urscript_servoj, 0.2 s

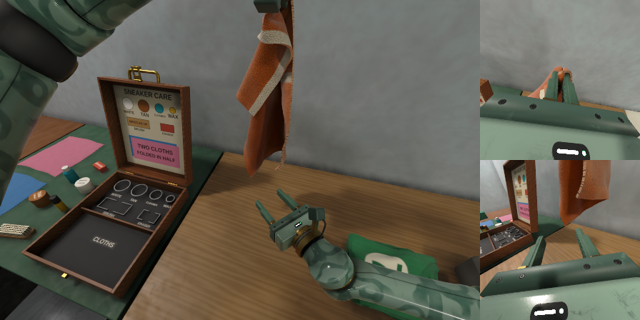R joints 63 31 -97 111 -33 -46 109, 490 44 174, 70 71 -7, 72 -69 11, 59. L joints 121 25 -75 100 83 -109 104, 593 90 588, 94 0 -34, 0 -100 1, 9. Torso joints 326. Base. Head 17 40. Camera 152 25 591, 73 23 -65, 29 -96 0
servoj([1.0959, 0.5497, -1.6889, 1.9312, -0.5728, -0.8018, 1.8979]) # right
rq_move(119) # right
servoj([2.1075, 0.4440, -1.3010, 1.7371, 1.4506, -1.8972, 1.8126]) # left
rq_move(234) # left
set_torso([0.326])
set_base([0.000, 0.000, 0.0000])
set_head([0.2990, 0.7006])

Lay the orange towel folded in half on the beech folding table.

servoj([1.0811, 0.5429, -1.6890, 1.9259, -0.5247, -0.8647, 1.9671]) # right
servoj([2.1062, 0.4449, -1.3014, 1.7397, 1.4484, -1.8966, 1.8148]) # left
rq_move(245) # left
